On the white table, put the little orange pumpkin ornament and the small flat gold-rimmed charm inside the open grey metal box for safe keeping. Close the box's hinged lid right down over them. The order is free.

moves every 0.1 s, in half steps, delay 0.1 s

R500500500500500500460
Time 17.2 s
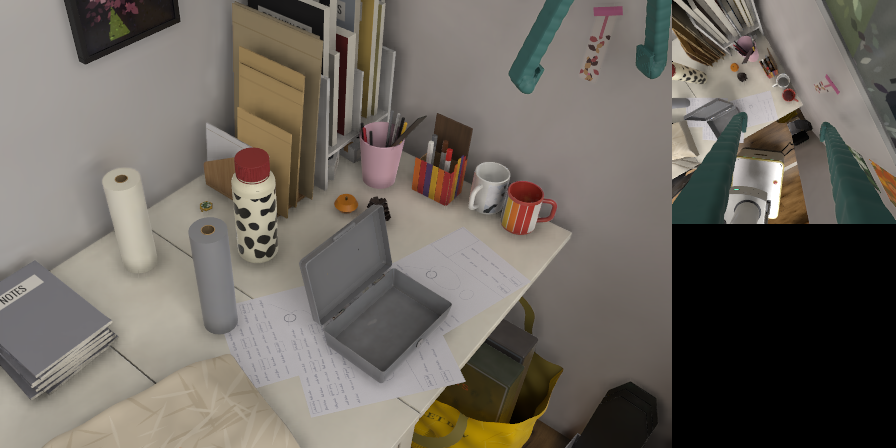C542 R604639487500600500597500524190e606542359

R489506502500498500460
R473516502500498500460
R451534503501494502500
R431548505504492502460
R414558508504488502460
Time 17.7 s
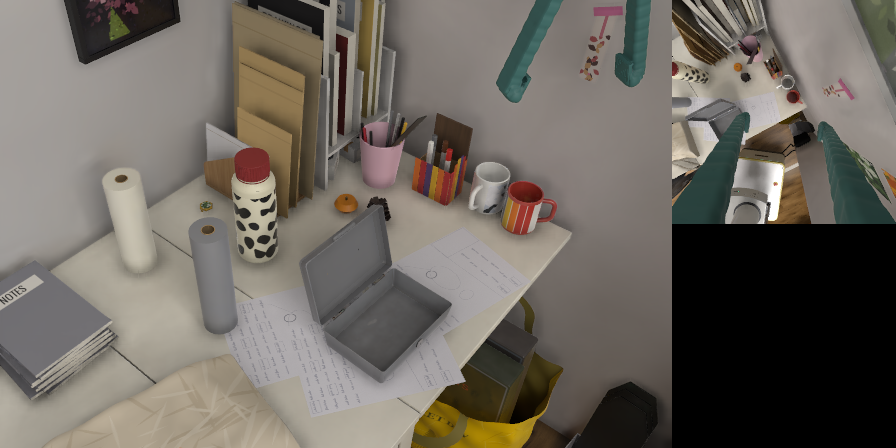C542 R597644488500600500596500527174e604542359

R406562506504486502460
R405566507505484504460
R406564508507482505460
R406564508507480505460
R406566508508480507460
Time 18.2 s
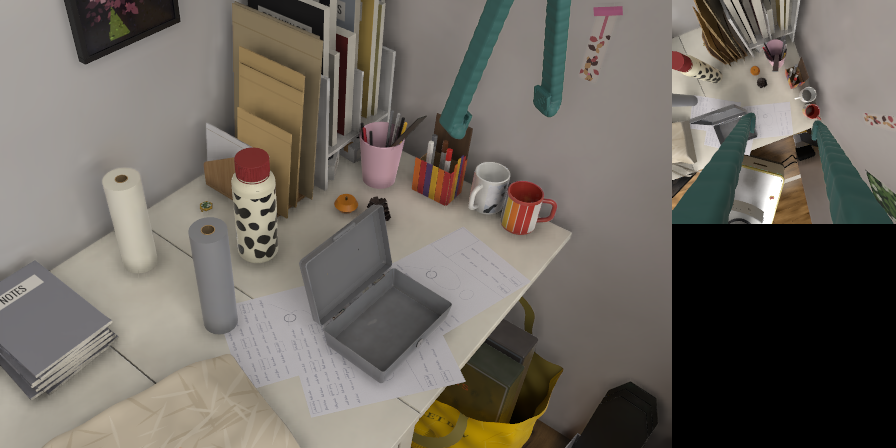C542 R570663490498600504591500542150e594543360

R407566510507480508460
R409566513507478508460
R409570518506478506460
R411568521507480505460
R412570528506480506460
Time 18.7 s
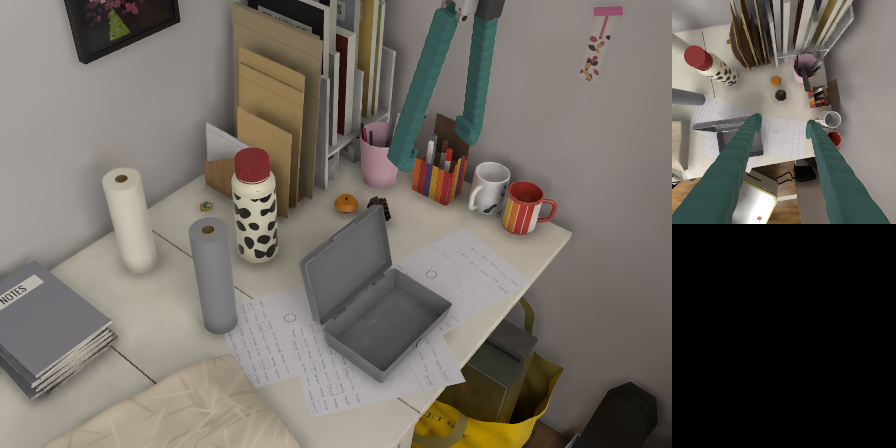C542 R545681494494599509581500558111e585547364

R416570535506480506460
R422572545506480506460
R430570554506482506500
R436572562506484506500
R443574570505486504500
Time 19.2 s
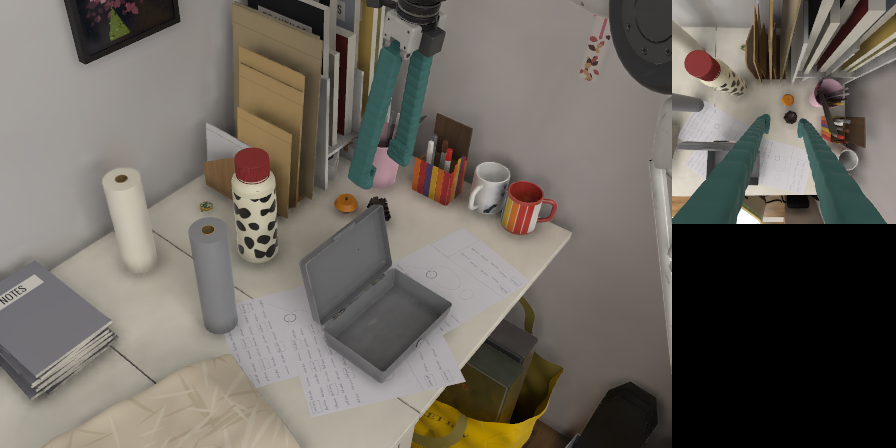C542 R526699507489599510570500571066e575558379

R453574566505490504500
R462580559503492505500
R473570541
R485554522
R493528508
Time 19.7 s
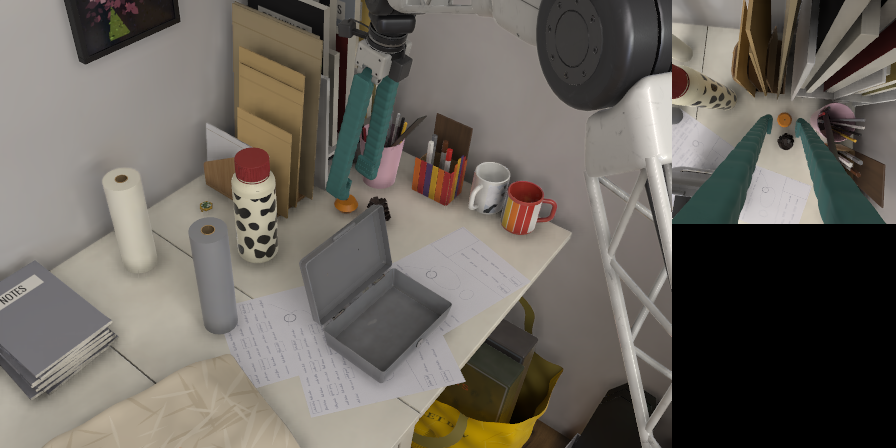C542 R517717519487599510566501575062e570570392

R499510503503500501500
hold
hold
hold
R499518503502500499489
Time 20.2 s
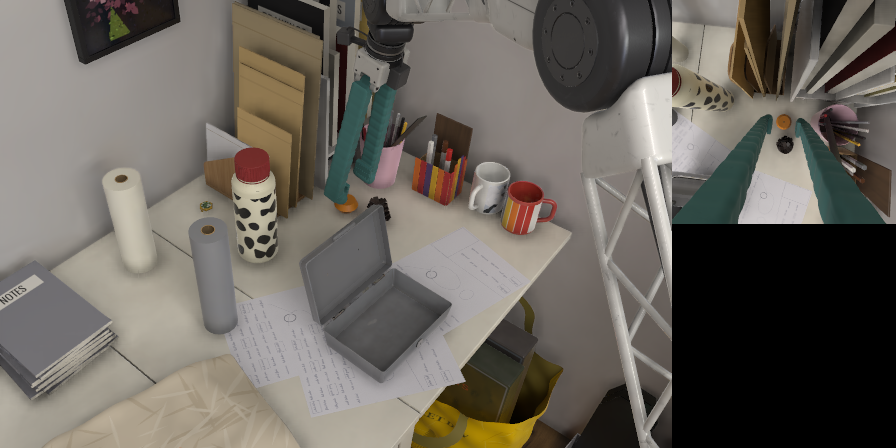C542 R517719520487598511566500575062e569571393

R500536504
R497552506
R495550507
R493544504
R497530502
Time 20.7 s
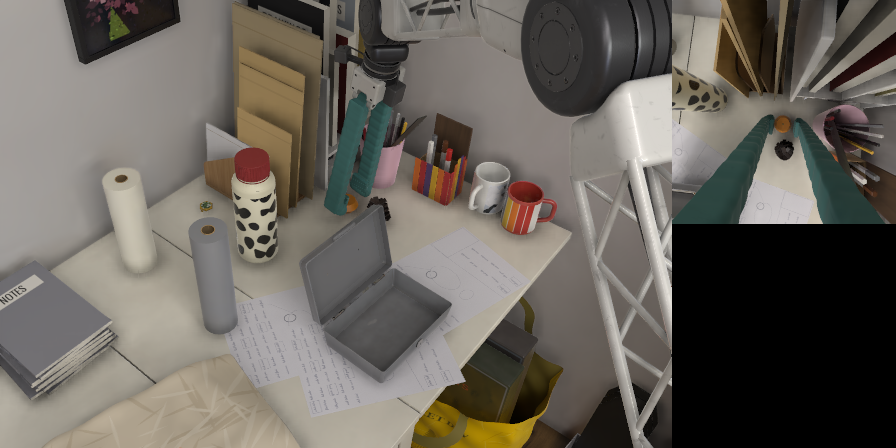C542 R516729521487599511566500575051e568574396

R498514501
hold
hold
R500500500500500500487
hold
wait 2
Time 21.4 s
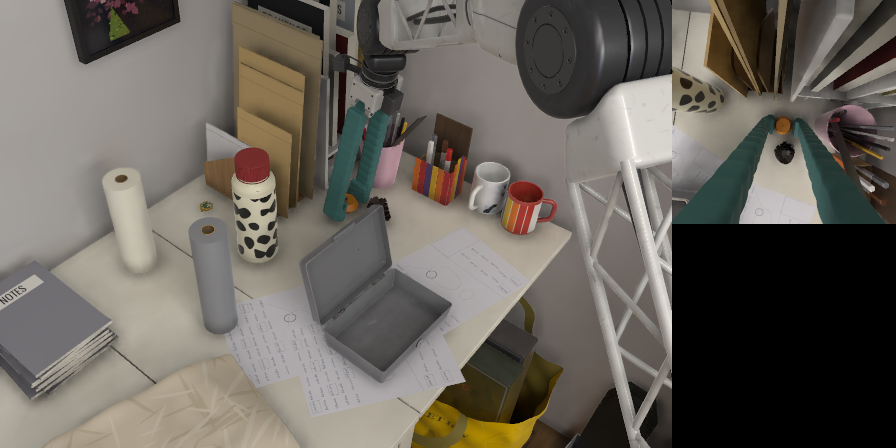C542 R515732521487598512566500575051e567576398

hold
hold
hold
hold
R500500500500500500495
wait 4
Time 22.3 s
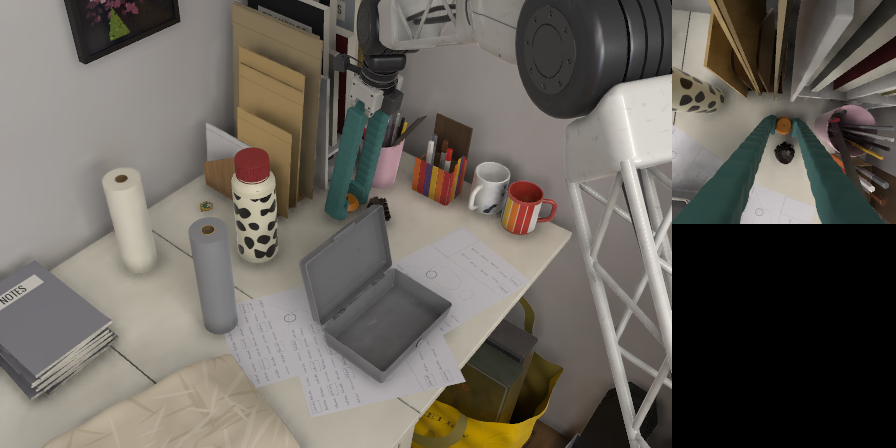C542 R515732521487598512566500575041e567576398

hold
hold
R502480499
R502460499
R505436497501504502500
R513430490501508502500
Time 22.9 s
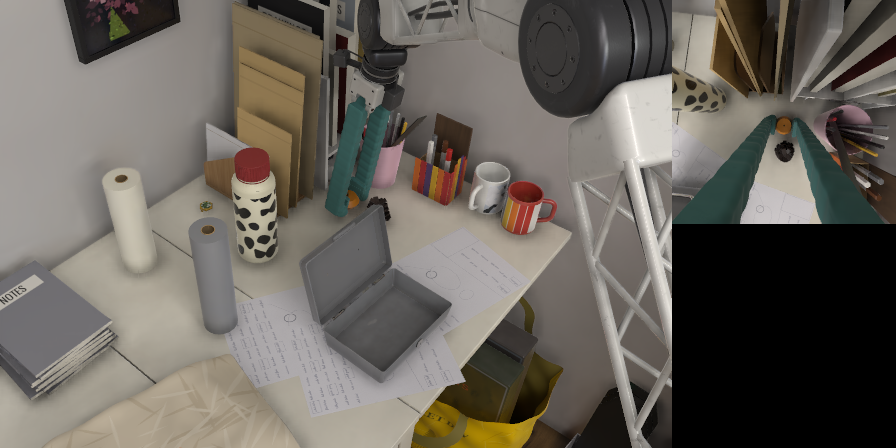C542 R516727521487598512566500575041e568573395

R534430471503510501500
R554440453505514501500
R568452438508518502500
R572460429509520504500
R572470424512522505500
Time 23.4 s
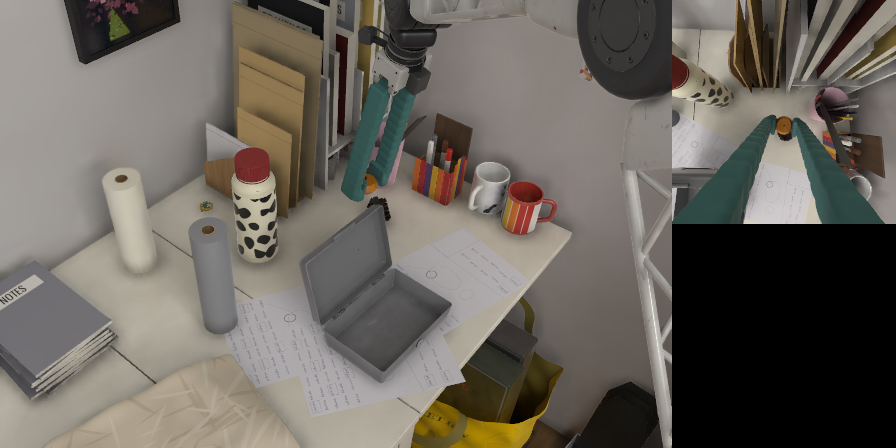C542 R526713512486597518574498568041e576559380

R570474421512524505500
R566480414512526505500
R560486408510526506500
R546494400506526506500
R531502394498526504500
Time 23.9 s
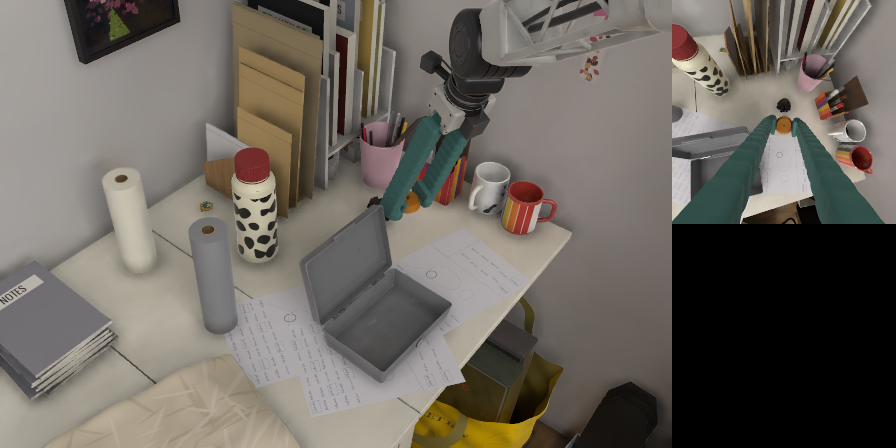C542 R543707491485593535587495549041e588539350

R510514390488524503500
R493522391481522499500
R476534394475520496500
R465544400471520494500
R463560415474516494500
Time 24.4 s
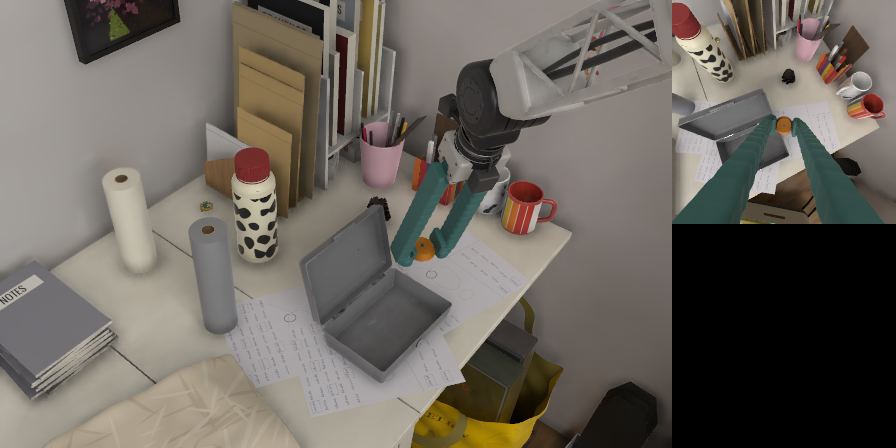C542 R545711463491595531595500530041e589533333

R465570430479510496500
R474570450486504499500
R484562472
R493544488
R497532495
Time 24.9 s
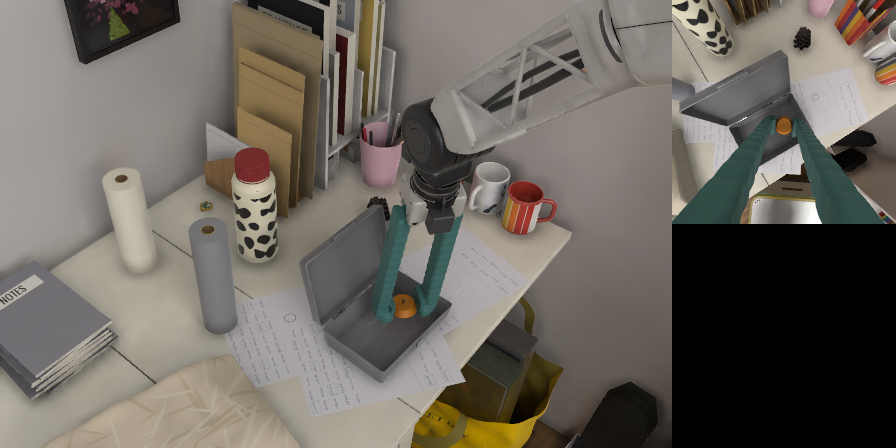C542 R538727446497598517598500521041e580537341

R499516498500500500500
hold
R500500500
hold
R500500500
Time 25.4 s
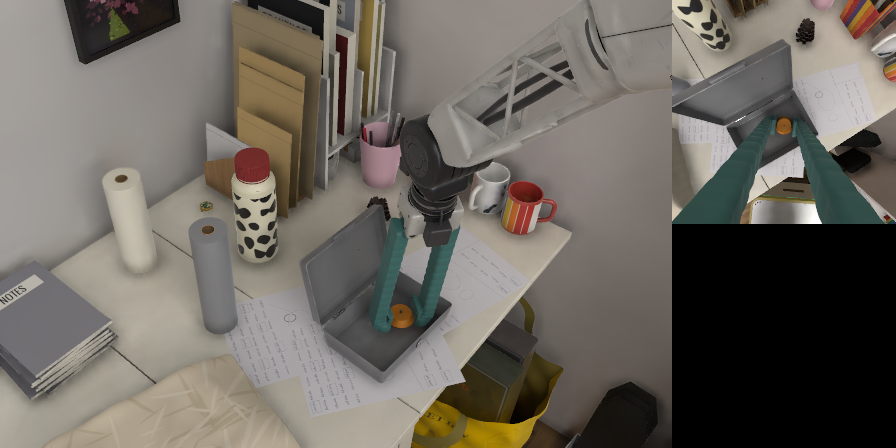C542 R537731446496598517598500521041e579538344

hold
R500500500500500500512
hold
hold
hold
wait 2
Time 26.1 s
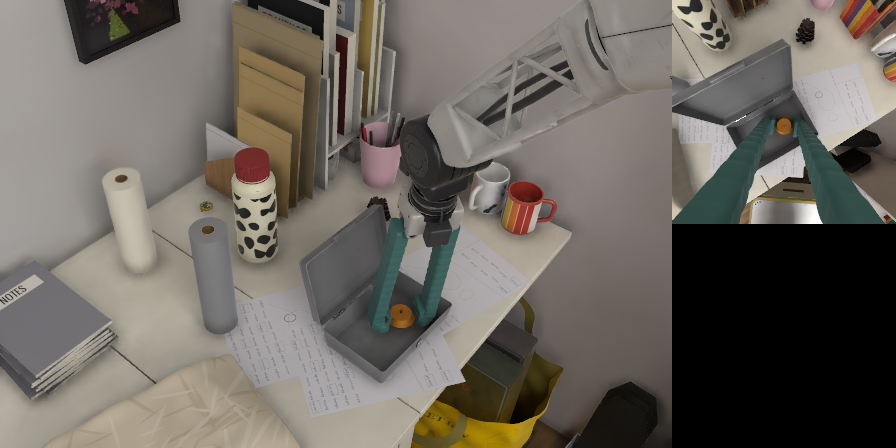C542 R537732446496598517598500521053e579538344

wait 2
R500492500
R501476497
R500454496
R499428494500502500500
R496408498500504500482
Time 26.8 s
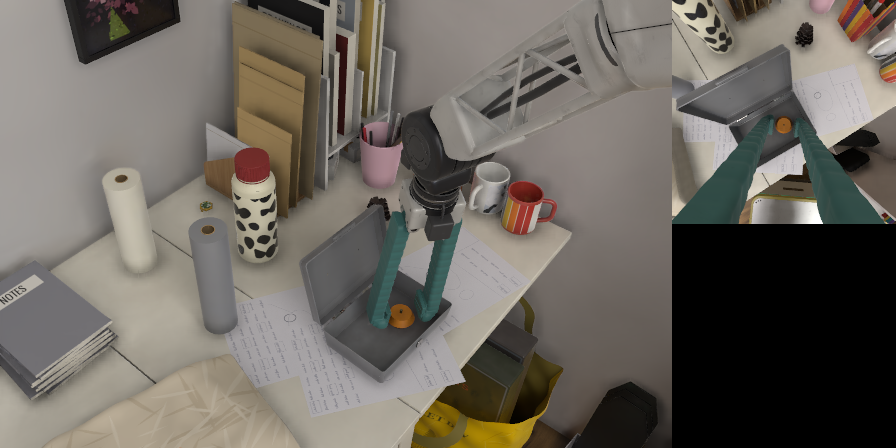C542 R537727445496598517598500521053e580536340

R490394506500508500500
R483396519500508500500
R473398534500508500500
R467408547500510500500
R461418560500512500500
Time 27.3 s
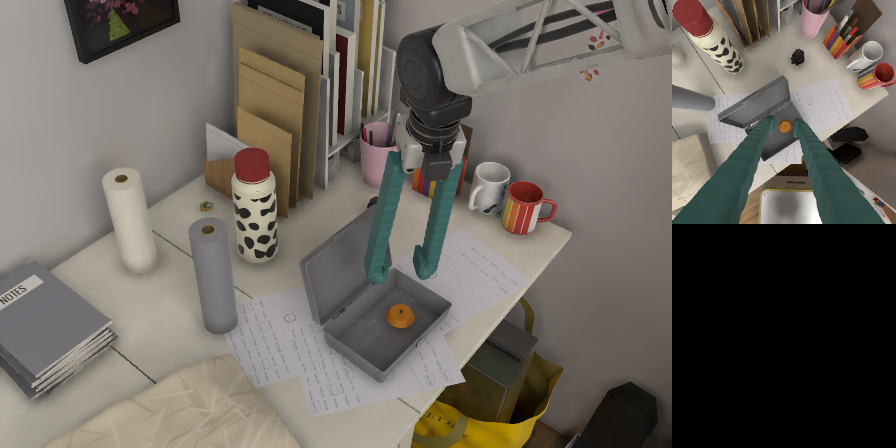C542 R534701449497598518599500516045e584532329

R455428570501512502500
R448438578503512501500
R443446581503512501500
R440456583504512502500
R437464587504514502500
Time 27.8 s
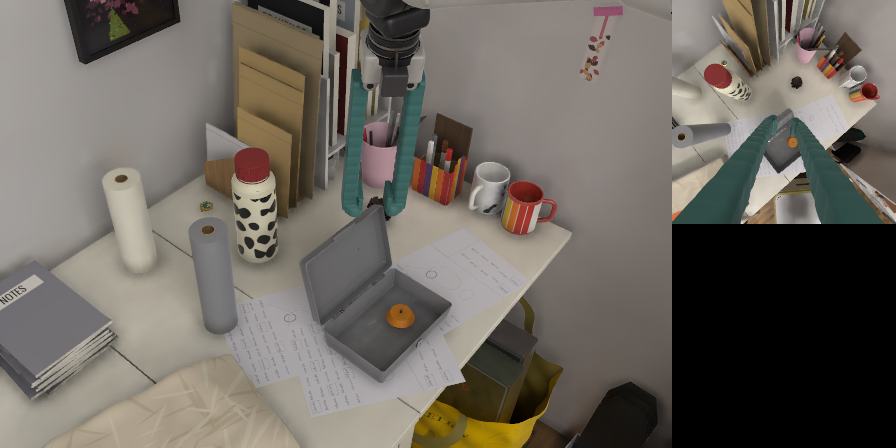C542 R520681468499598518600500504035e575538342

R433470587504514502500
R428480588504514502500
R425484582505514504500
R420494581505514504500
R414502575504514502500
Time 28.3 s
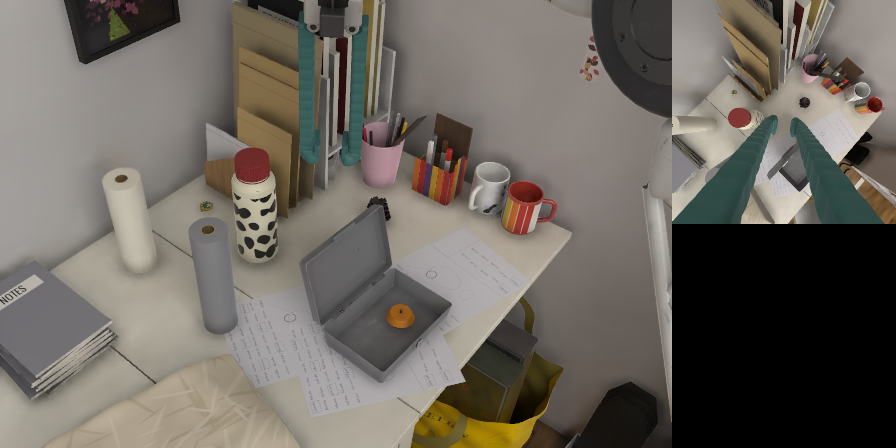C542 R504674488500598519600501492035e565547357

R410512568504512502500
R405522559504512502500
R404528553504514502500
R401540548504514502500
R401546541503512501500
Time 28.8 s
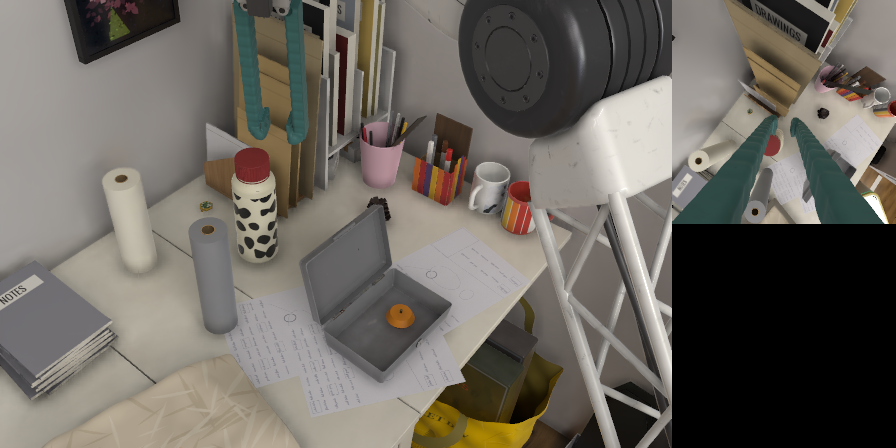C542 R481676504502598519598502480035e547565375

R405554536501512502500
R409560534501512502500
R416568535501512502500
R423578531501510502500
R435588528500510500500
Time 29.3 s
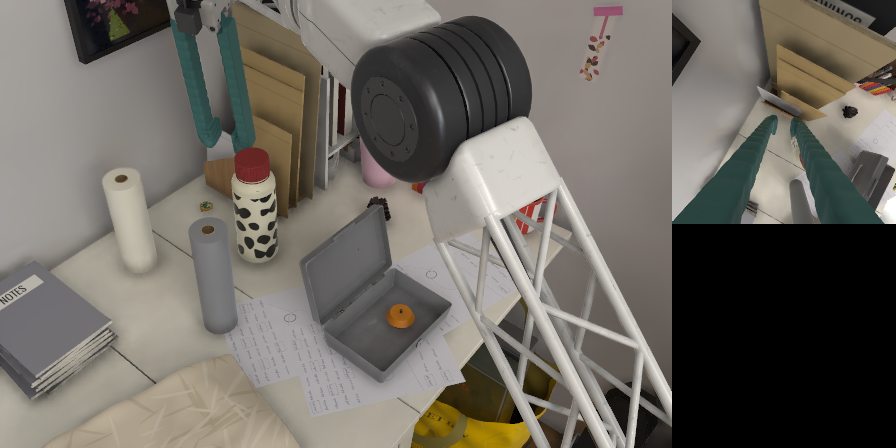C542 R457690514505598518595501469035e527589390

R450596526498510501500
R464606525498508501500
R479604524500506500500
R488598519501506502500
R495586515501504502500
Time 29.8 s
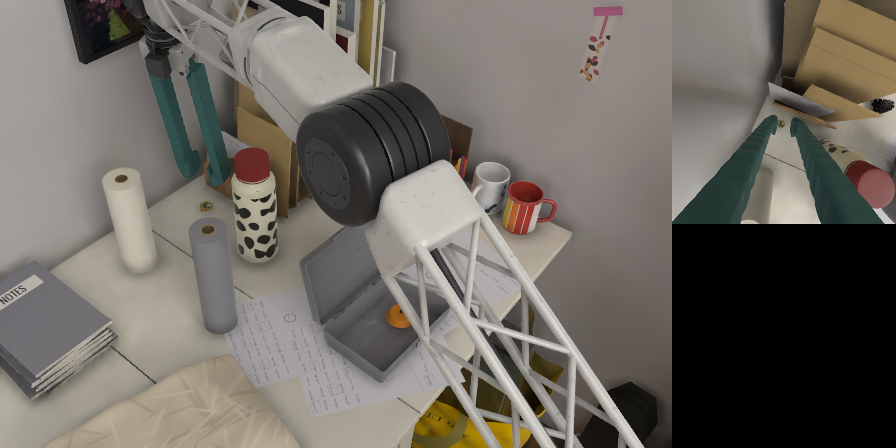C542 R445718521508598516592499461035e514615402

R500562512
R500538507
R502516503
hold
hold
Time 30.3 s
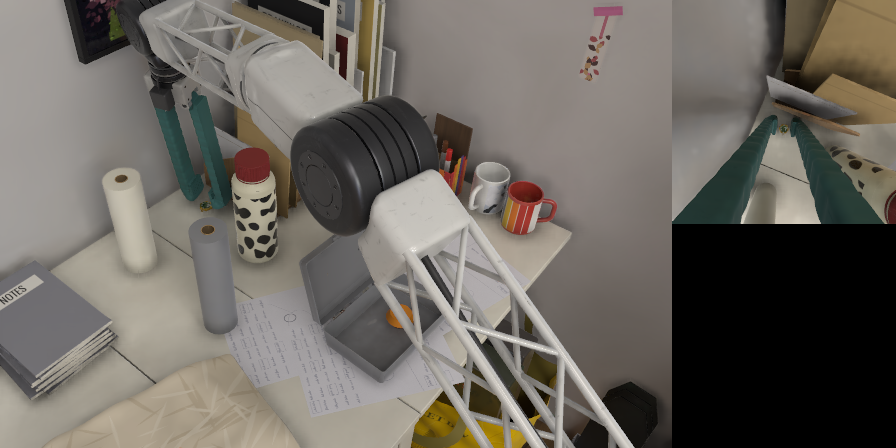C542 R444730523507598516591500459035e514617404

hold
hold
R502502499
R504506500
R504508500
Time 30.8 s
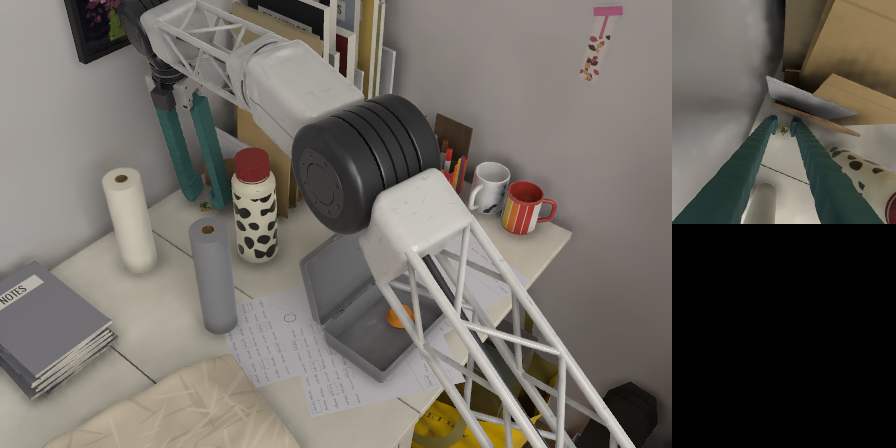C542 R445731523507598516591500459035e514616403

R504508500
R503508501
R503510501
R500512500
R500500500
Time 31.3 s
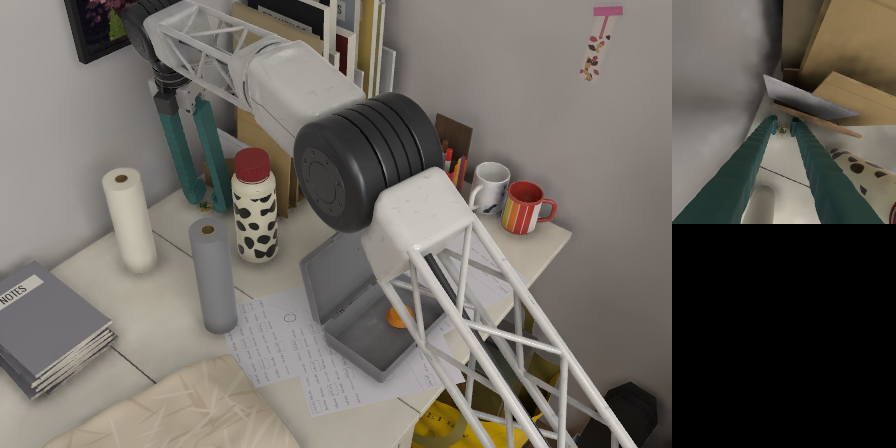C542 R445732523507598516591500459035e515616403

hold
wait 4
R500504500
R500506500500500500480
hold
R500508500
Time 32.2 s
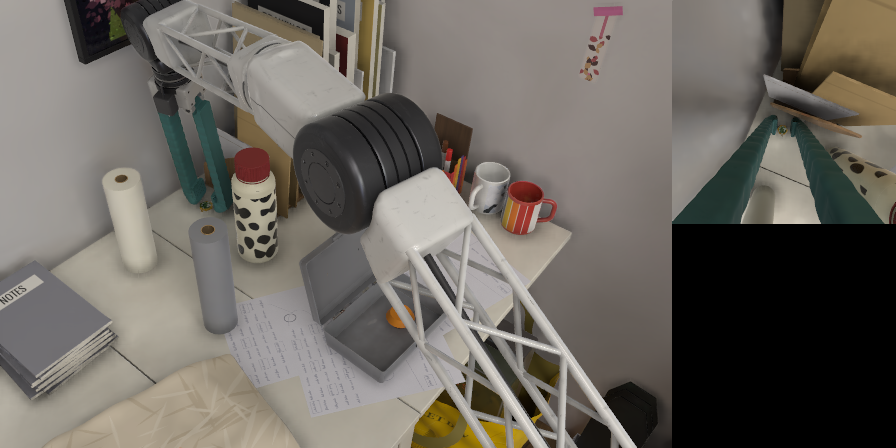C542 R445732523507598516591500460035e515616404

hold
hold
R500508500
hold
hold
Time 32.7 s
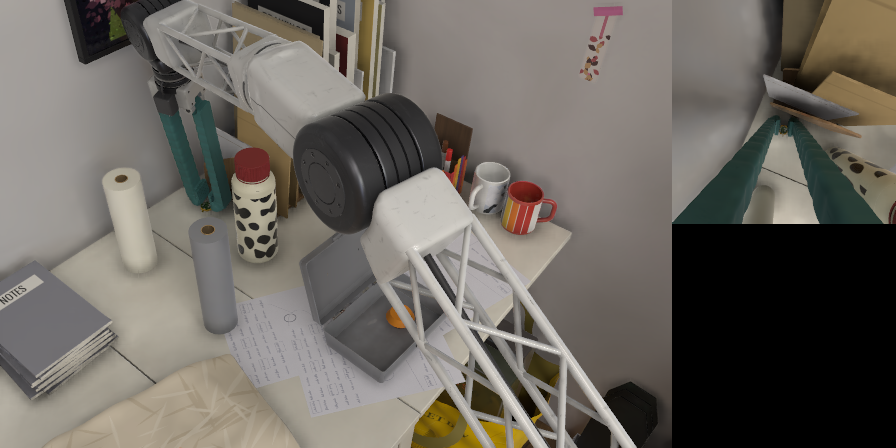C542 R445732523507598516591500460019e515616404

hold
R500508500500500500495
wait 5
R499490494
R496470481500502500500
R496446456
R498434432499502498500
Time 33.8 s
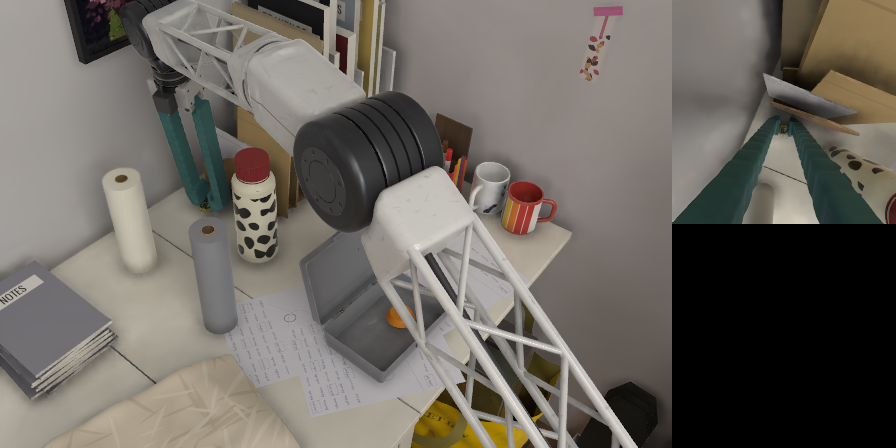C542 R445730522507598516591500459019e515614402

R501432414497504499500
R507438404
R513444398496504498500
R519446397496504498500
R528448401494506497500
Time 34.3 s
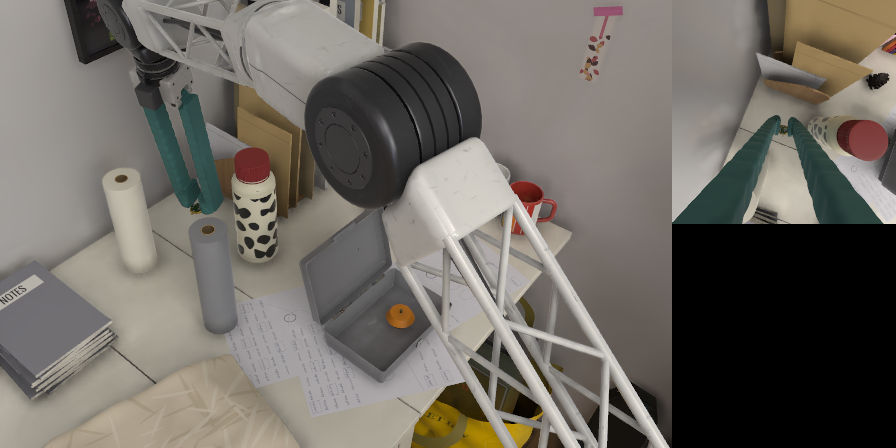C542 R446713497508598516590500456019e521585381

R537446405494506497500
R548448410494506497500
R559446415494506497500
R568446422492506498500
R574448428491508496500
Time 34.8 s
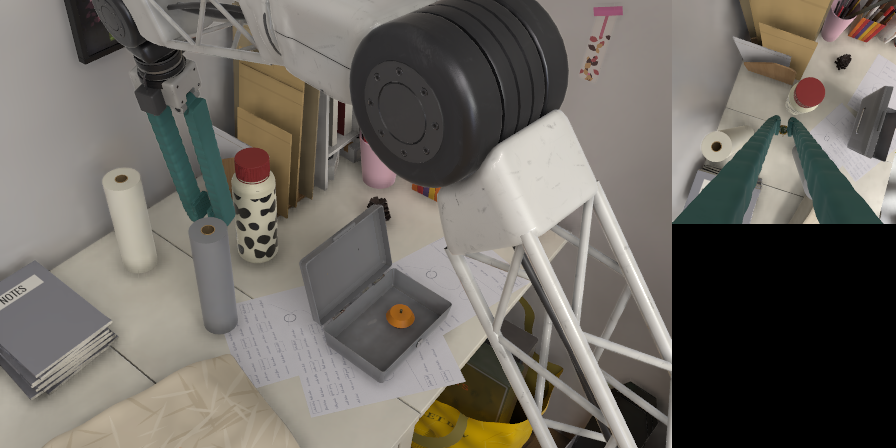C542 R458699473510599514588498452019e533564363

R582450434493508495500
R589456437494506494500
R593458442495506496500
R595462445495506496500
R599470448495506496500
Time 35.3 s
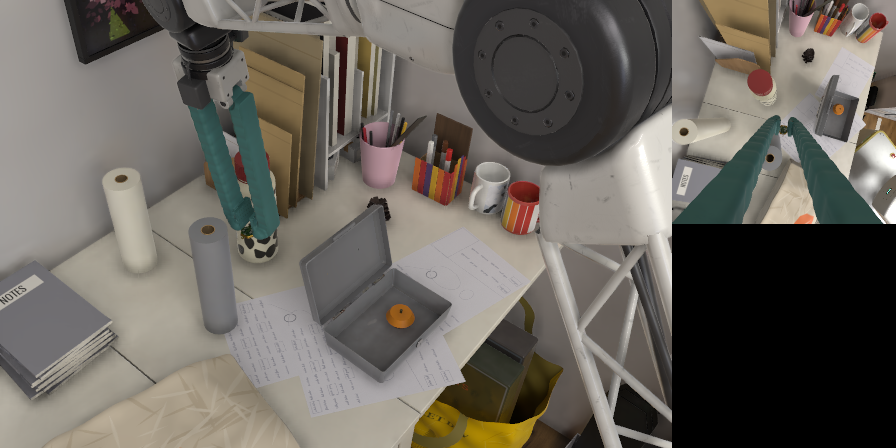C542 R477688457512599511585495448019e546551352

R602480448496508498500
R604494452499508498500
R604508456500506500500
R602528460502504499500
R595546464502506499500
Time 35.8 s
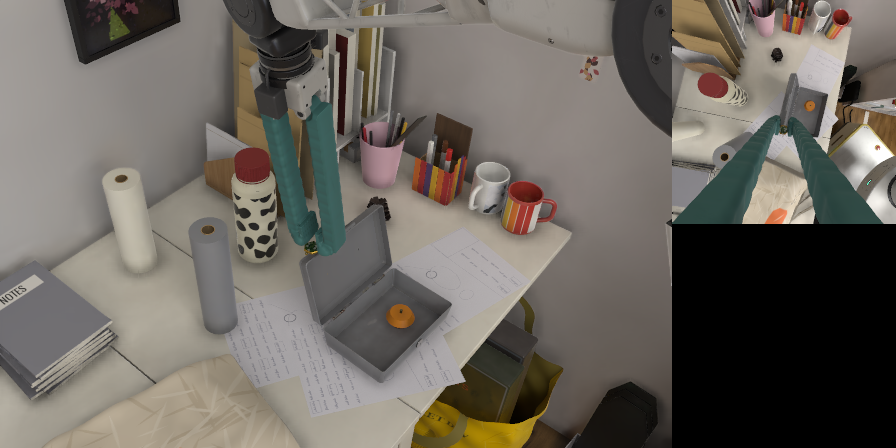C542 R504685444512599510582495443019e564539337

R580568470502506499500
R567586475503504501500
R550600483504504500500
R536606486505504501500
R523608491
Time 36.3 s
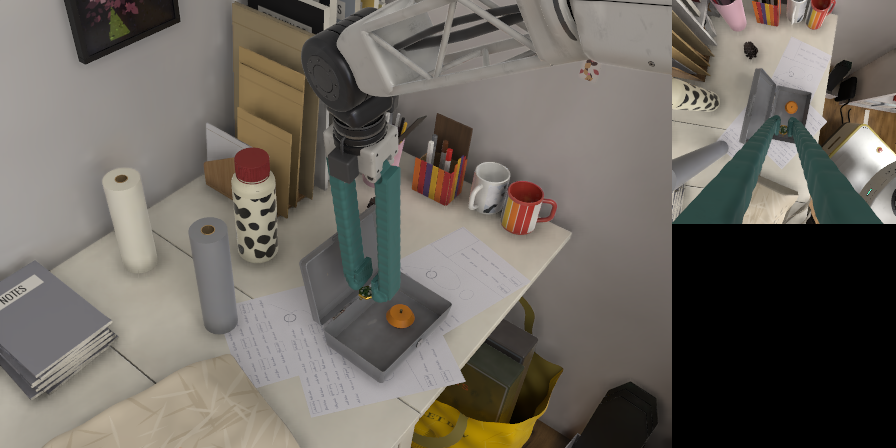C542 R525707437511599512580499440019e573535333

R515600494
R508584498
R503564498
R502540499501502502500
R502528499
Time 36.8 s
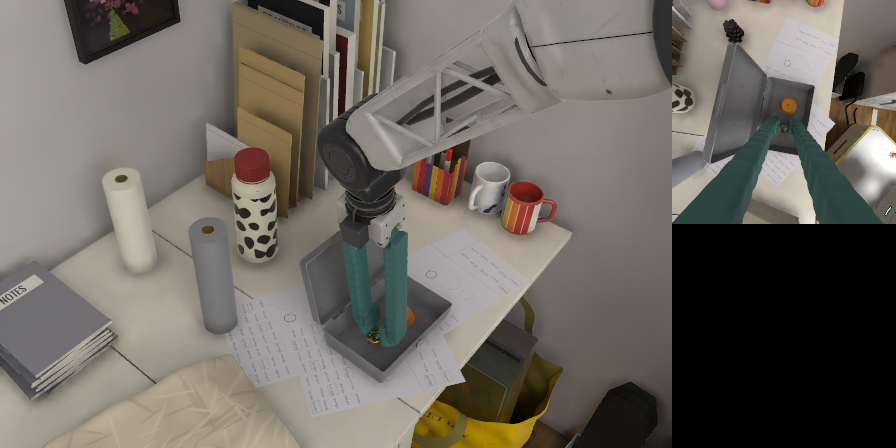C542 R527728436511599513579499439019e568539340

hold
hold
R500500500
hold
hold
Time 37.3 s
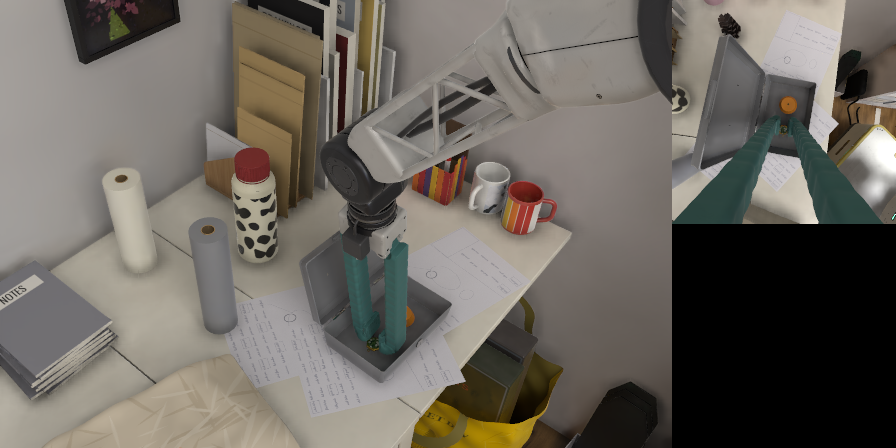C542 R528731435511599513579500439019e567540342

R500500500
R500500500500500500512
hold
hold
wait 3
R500490500
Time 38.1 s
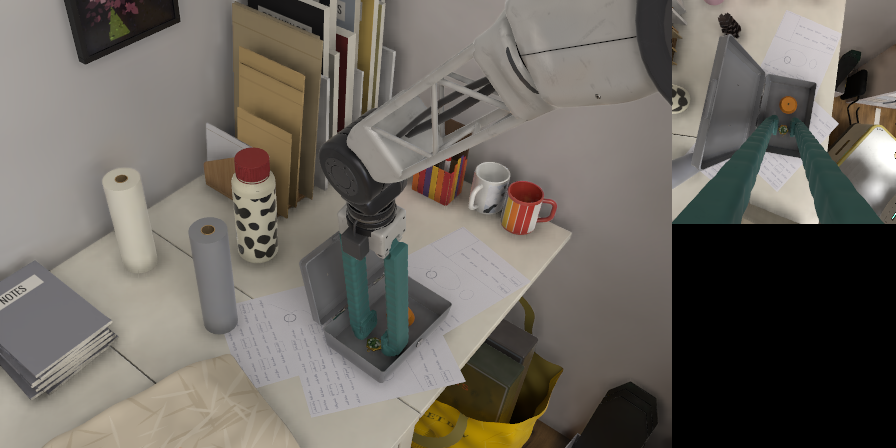C542 R527731436511599513579500439031e567540342

R499474498
R498450504500500500515
R496428514498500501500
R499412526498502504500
R501404538499502505500
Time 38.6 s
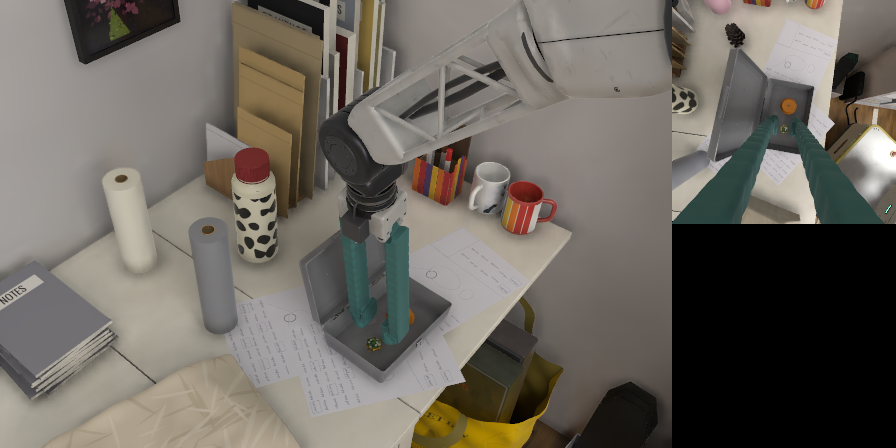C542 R527722436510599513579500439031e570538338

R504406546499504505500
R503408554500504507500
R503408558498504508500
R501410562497504506500
R494428566493504504500
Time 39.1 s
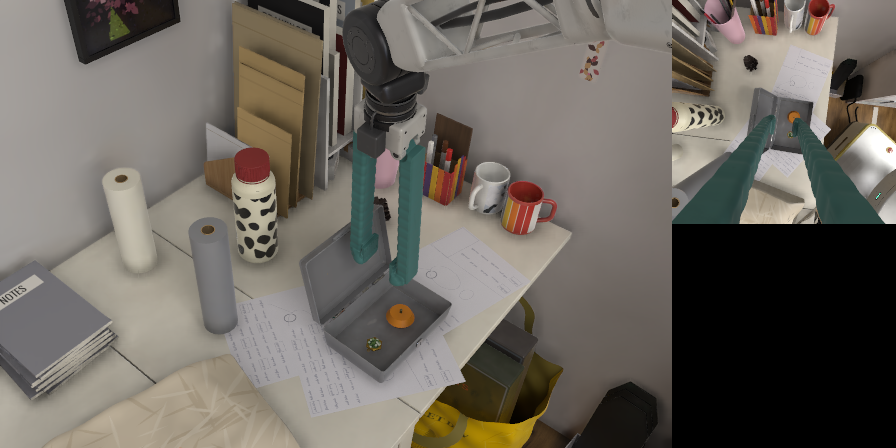C542 R528697449504599511577504436046e578535336

R485450571492502502500
R479480576488502500500
R475510577487502498500
R476528567490502499500
R480528546495502499500
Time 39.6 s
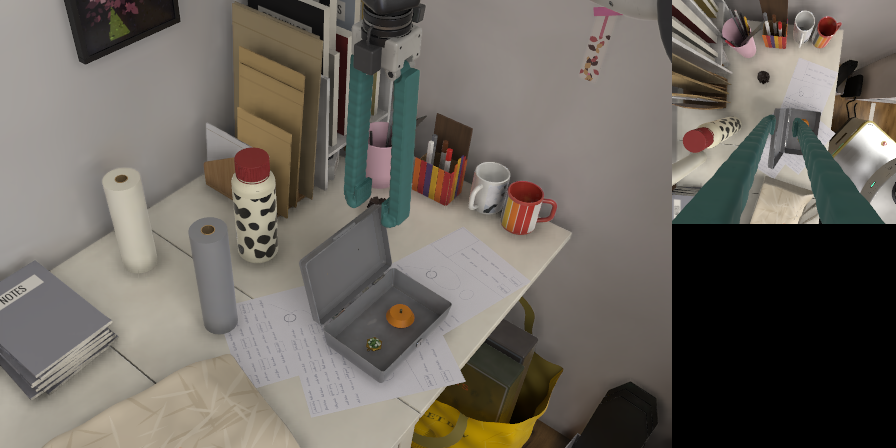C542 R524686467502600501575499434046e573544354

R487516526497502499500
R493508511500500500500
R499502503
hold
hold
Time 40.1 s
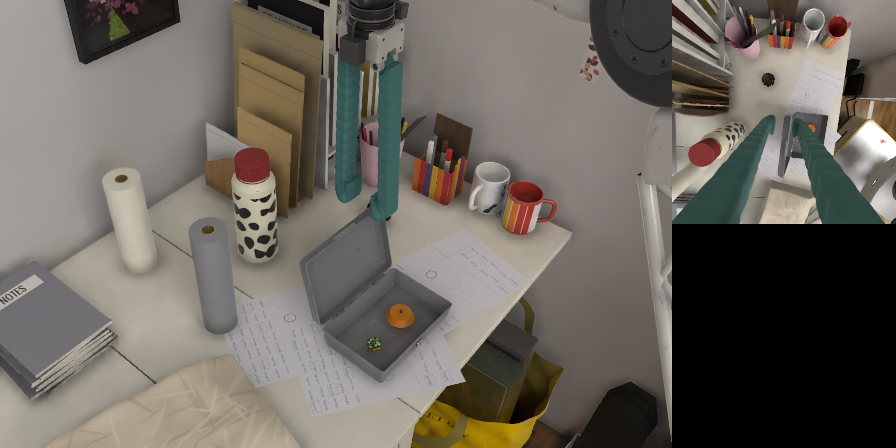C542 R521690474503600497575496434046e569550364

R505518497
R511534491501500502500
R520542482
R527532475504502502500
R537512467504502507500
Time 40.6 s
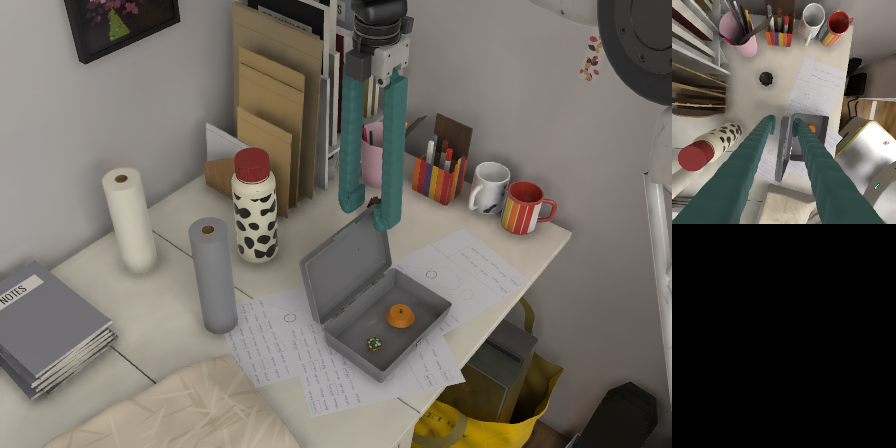C542 R524697471502600498575497434046e572548361

R544492461506500510500
R549492458507500517500
R549504453510498522500
R554518450512498528500
R554530450514498531500
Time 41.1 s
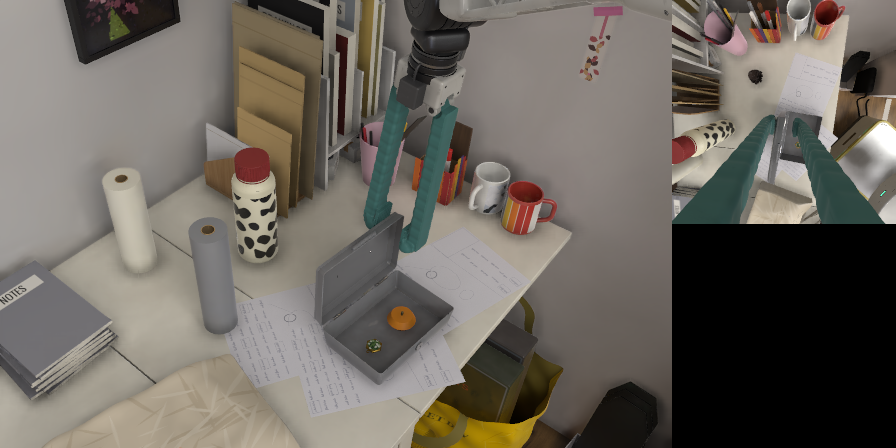C542 R534698462490599505574511434046e584538347

R550538455514498531500
R541542463514498529500
R534542471512496525500
R526540478510496522500
R521538481511496519500
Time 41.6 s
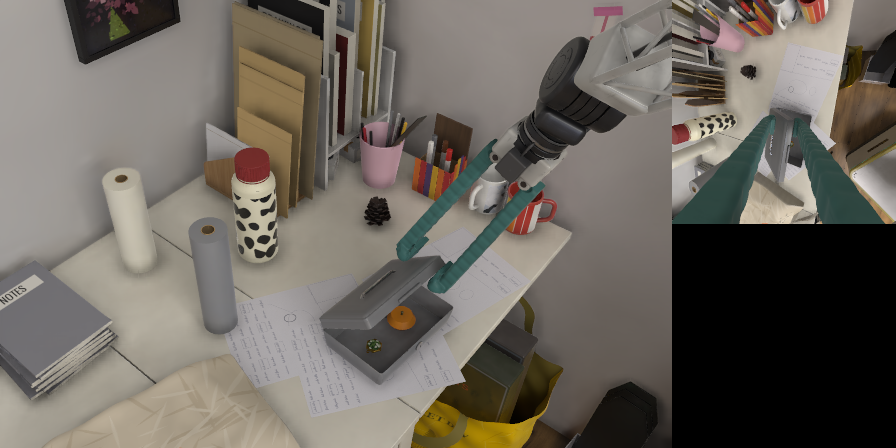C542 R547708451460590518567542439046e602532333

R517538481511496519500
R518538483511498519500
R519532485511498515500
R519522485508500509500
R514520488506500506500
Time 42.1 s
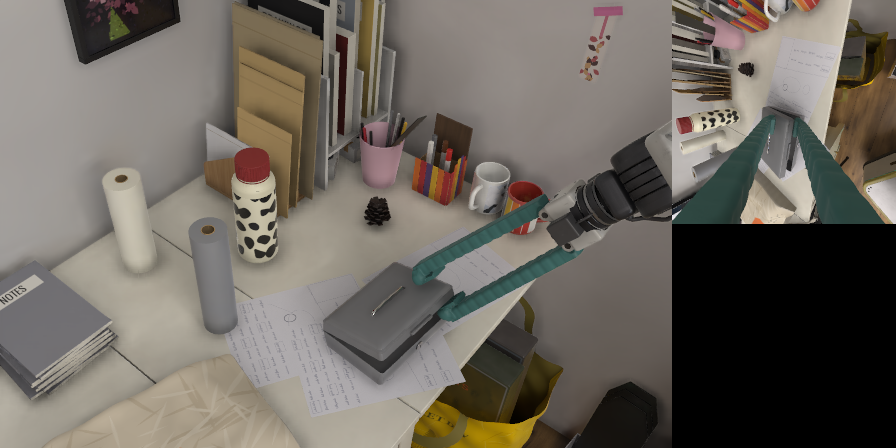C542 R551717446446580526560558445046e608533338

R508528491505498504500
R504536495
R502542496500500500500
R501544497498500501500
R502544499
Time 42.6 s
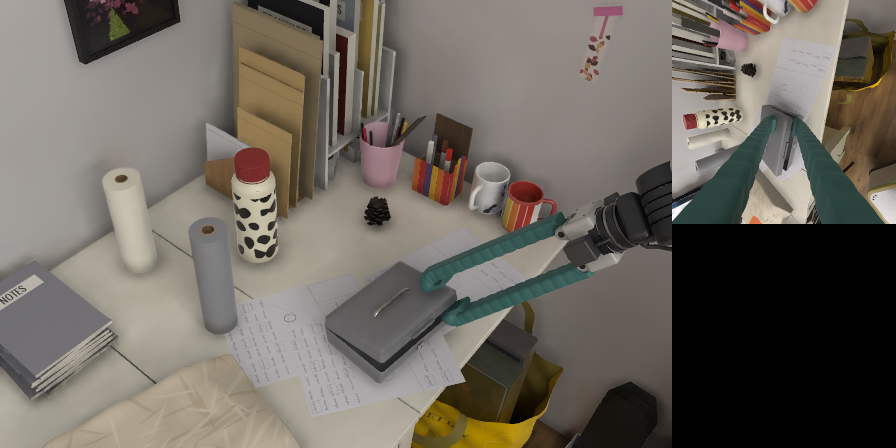C542 R553718445443576530558563448040e610533338

R499502503500500500500
hold
R498506501498500501495
R497506499
hold
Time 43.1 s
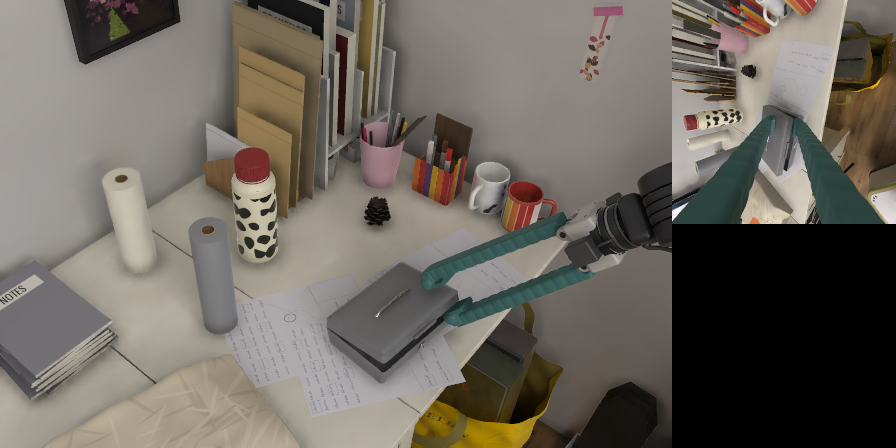C542 R554717445443577530558563448045e611533337

R496504500
R496502500
hold
hold
hold
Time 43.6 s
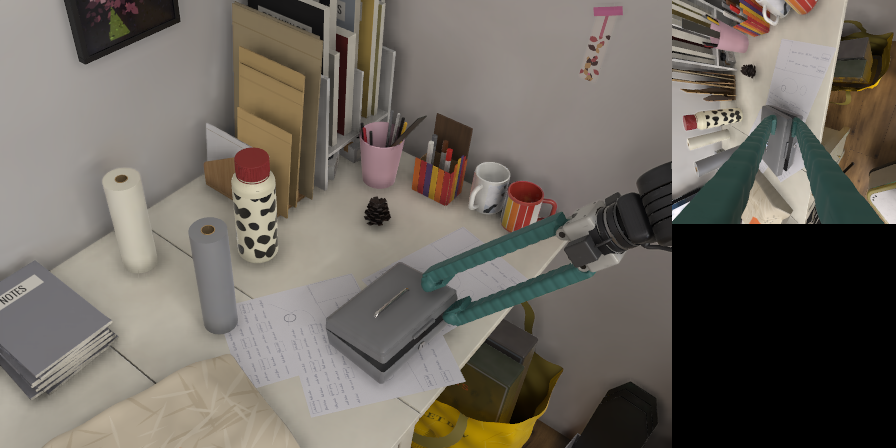C542 R554717445443577530558563448039e611533337

R497502499501500502503
R501502497
R503502494
R505502493498500501503
R507506492
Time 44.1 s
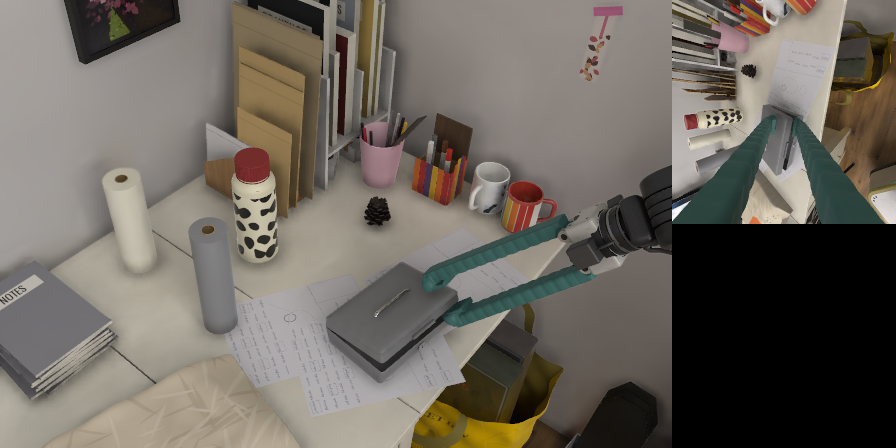C542 R554717444443576531557564448041e611533336

R507510492
R505512493
R500500500500500500500
hold
hold
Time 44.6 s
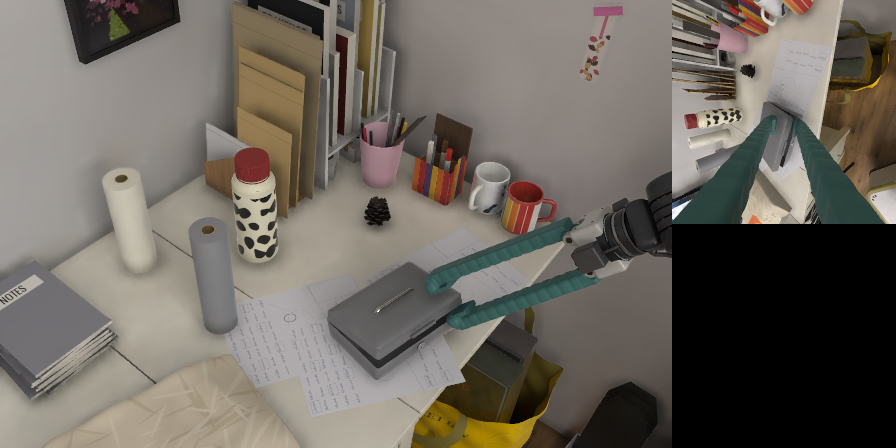C542 R555717443443576531557564448041e611533336

hold
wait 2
R499496503
R499492503500500500507
R498488501
R500486500
